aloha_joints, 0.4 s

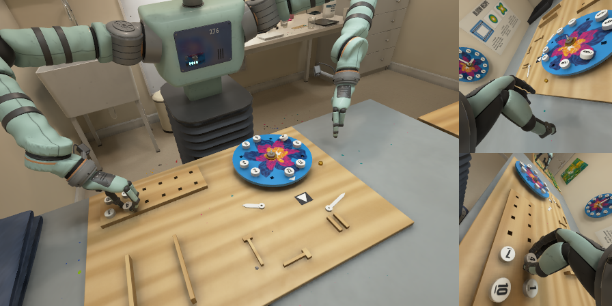R joints 82 98 -102 108 147 -35 -60, 438 -359 36, 0 0 -100, 50 86 0, 17, tips 13 23 104, 18 54 105, 3 53 105. L joints 104 85 -113 121 79 -27 35, 480 236 79, 0 0 -100, -77 64 0, 48, tips 13 2 103, 12 -80 105, 5 -37 62. Torso joints 199. Base. Camera 915 -239 480, -74 25 -62, 40 91 -10
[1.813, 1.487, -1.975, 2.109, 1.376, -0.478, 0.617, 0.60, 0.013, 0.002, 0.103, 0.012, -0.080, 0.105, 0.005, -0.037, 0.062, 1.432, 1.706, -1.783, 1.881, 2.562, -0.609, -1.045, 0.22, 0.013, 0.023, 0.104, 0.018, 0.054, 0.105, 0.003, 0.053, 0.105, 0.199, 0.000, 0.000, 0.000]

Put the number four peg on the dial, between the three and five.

[1.813, 1.489, -1.975, 2.110, 1.376, -0.478, 0.617, 0.59, 0.013, 0.002, 0.104, 0.013, -0.080, 0.105, 0.005, -0.036, 0.062, 1.533, 1.766, -1.757, 1.970, 2.466, -0.683, -0.834, 0.02, 0.014, 0.040, 0.099, 0.017, 0.042, 0.102, 0.004, 0.048, 0.103, 0.199, 0.000, 0.000, 0.000]
